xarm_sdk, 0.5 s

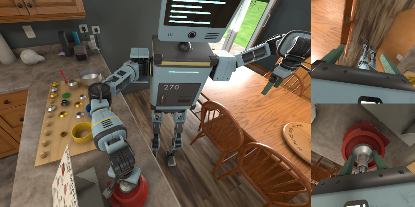R 584 -298 128, 1 1 -100, -31 -95 -1, 55. L 271 403 388, 0 0 -100, 49 -87 0, 110. Base. Camera 801 -232 797, -72 9 -69, 7 100 6
right.set_servo_cartesian([583.7, -297.7, 128.2, -179.4, -0.4, -17.8])
right.set_gripper_position(428)
left.set_servo_cartesian([271.1, 403.5, 387.9, -179.9, -0.2, 29.0])
left.set_gripper_position(850)
base.move(0.0, 0.0, 0.0)

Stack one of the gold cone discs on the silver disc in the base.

right.set_servo_cartesian([583.8, -297.6, 134.5, -179.4, -0.4, -17.8])
right.set_gripper_position(529)
base.move(-0.1, 0.0, 0.0)
